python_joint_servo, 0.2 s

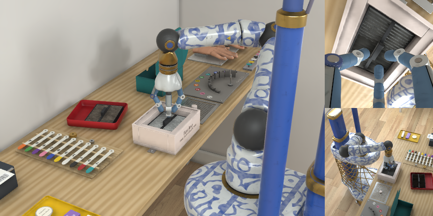R joints 80 63 103 121 116 -86 36, 416 -99 101, 5 -4 -100, -99 -12 -4, 27, tips 0 -26 146, 17 10 145, -17 10 145. Torso joints 456. Base. Camera -359 961 815, 53 -70 -47, -80 -59 -2
arm.servo_j([1.398, 1.107, 1.796, 2.113, 2.019, -1.504, 0.635])
arm.gripper.move(0.027)
arm.move_thumb(0.000, -0.026, 0.146)
arm.move_index(0.017, 0.010, 0.145)
arm.move_middle(-0.017, 0.010, 0.145)
torso.move(0.456)
base.move(0.000, 0.000, 0.000)

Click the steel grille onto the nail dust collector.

arm.servo_j([1.476, 1.099, 1.853, 2.171, 1.946, -1.473, 0.659])
arm.gripper.move(0.037)
arm.move_thumb(0.000, -0.027, 0.146)
arm.move_index(0.023, 0.013, 0.146)
arm.move_middle(-0.023, 0.014, 0.146)
torso.move(0.454)
